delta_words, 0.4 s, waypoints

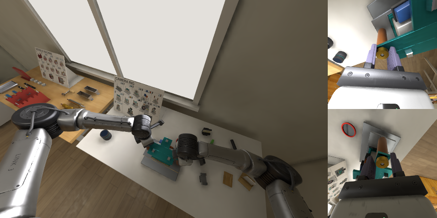R 86 577 133, 0 100 0, 11 0 -99, 39. L -92 577 215, 0 100 0, 47 0 -88, 29. Base. Camera 779, 0 80 60, 100 0 0

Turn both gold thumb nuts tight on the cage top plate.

R up 1 tipaway 0 open 5 L right 0 open 15 B500500500
